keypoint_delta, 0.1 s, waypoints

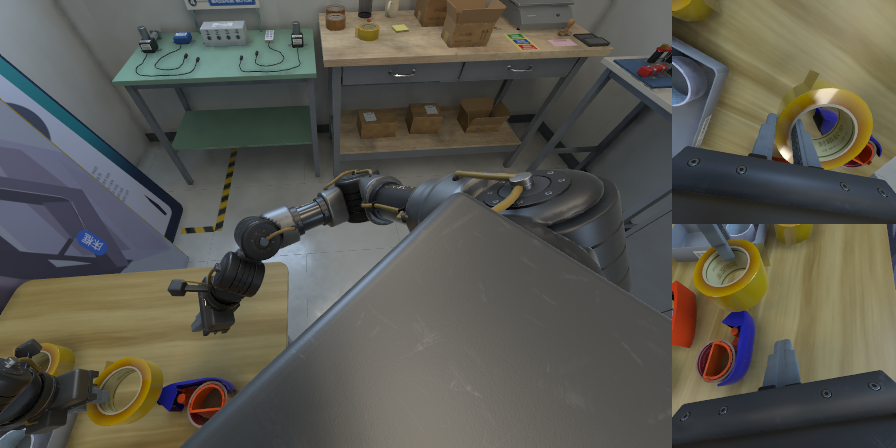R -311 628 161, -62 74 -26, -38 0 92, 0. L -471 626 19, 0 100 0, 92 0 38, 21. Base. Camera 757, 0 82 57, 100 0 0

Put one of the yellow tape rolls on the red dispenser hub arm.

R500500500502500496498499504 L500499498494500500505500504 B508500561
